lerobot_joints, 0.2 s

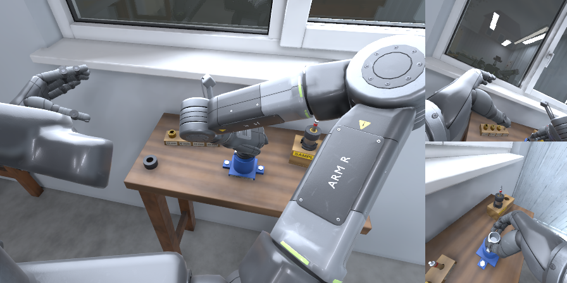R joints -36 142 48 125 -99 98 -1, 471 -281 113, 46 -7 -89, -8 -100 3, 24, tips 16 26 124, 24 65 126, 6 66 125, -10 43 56, -22 42 51. L joints 46 27 -7 133 53 -58 70, 476 78 288, 23 -95 -20, -89 -13 -43, 96, tips 15 12 123, 21 -106 124, 4 -106 125, -13 -107 122, -28 -104 102. Torso joints 178. Camera 9 -175 586, 71 -3 -71, -7 -100 -2
{"right_j1.pos": -36.2, "right_j2.pos": 142.4, "right_j3.pos": 48.2, "right_j4.pos": 125.3, "right_j5.pos": -98.9, "right_j6.pos": 97.7, "right_j7.pos": -1.4, "right_grip.pos": 25, "right_thumb_x.pos": 16.4, "right_thumb_y.pos": 26.4, "right_thumb_z.pos": 124.5, "right_index_x.pos": 24.2, "right_index_y.pos": 64.8, "right_index_z.pos": 125.8, "right_middle_x.pos": 6.3, "right_middle_y.pos": 65.7, "right_middle_z.pos": 124.6, "right_ring_x.pos": -10.3, "right_ring_y.pos": 42.8, "right_ring_z.pos": 55.7, "right_little_x.pos": -21.9, "right_little_y.pos": 41.6, "right_little_z.pos": 51.3, "left_j1.pos": 46.2, "left_j2.pos": 26.7, "left_j3.pos": -7.3, "left_j4.pos": 133.4, "left_j5.pos": 53.3, "left_j6.pos": -58.0, "left_j7.pos": 70.3, "left_grip.pos": 100, "left_thumb_x.pos": 15.0, "left_thumb_y.pos": 11.9, "left_thumb_z.pos": 123.1, "left_index_x.pos": 21.1, "left_index_y.pos": -105.6, "left_index_z.pos": 124.2, "left_middle_x.pos": 4.0, "left_middle_y.pos": -106.2, "left_middle_z.pos": 125.3, "left_ring_x.pos": -12.6, "left_ring_y.pos": -106.9, "left_ring_z.pos": 121.5, "left_little_x.pos": -28.1, "left_little_y.pos": -104.4, "left_little_z.pos": 102.2, "t1.pos": 178.2}

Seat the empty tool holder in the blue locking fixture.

{"right_j1.pos": -36.3, "right_j2.pos": 142.4, "right_j3.pos": 48.1, "right_j4.pos": 125.4, "right_j5.pos": -99.1, "right_j6.pos": 97.6, "right_j7.pos": -1.2, "right_grip.pos": 9, "right_thumb_x.pos": 19.3, "right_thumb_y.pos": 51.6, "right_thumb_z.pos": 116.3, "right_index_x.pos": 21.9, "right_index_y.pos": 51.4, "right_index_z.pos": 121.6, "right_middle_x.pos": 6.0, "right_middle_y.pos": 55.2, "right_middle_z.pos": 120.7, "right_ring_x.pos": -10.4, "right_ring_y.pos": 43.0, "right_ring_z.pos": 55.2, "right_little_x.pos": -21.2, "right_little_y.pos": 40.7, "right_little_z.pos": 52.2, "left_j1.pos": 46.1, "left_j2.pos": 26.7, "left_j3.pos": -7.3, "left_j4.pos": 133.4, "left_j5.pos": 53.3, "left_j6.pos": -58.0, "left_j7.pos": 70.3, "left_grip.pos": 100, "left_thumb_x.pos": 15.0, "left_thumb_y.pos": 11.9, "left_thumb_z.pos": 123.1, "left_index_x.pos": 21.1, "left_index_y.pos": -105.6, "left_index_z.pos": 124.2, "left_middle_x.pos": 4.0, "left_middle_y.pos": -106.2, "left_middle_z.pos": 125.3, "left_ring_x.pos": -12.6, "left_ring_y.pos": -106.9, "left_ring_z.pos": 121.5, "left_little_x.pos": -28.1, "left_little_y.pos": -104.4, "left_little_z.pos": 102.2, "t1.pos": 178.4}
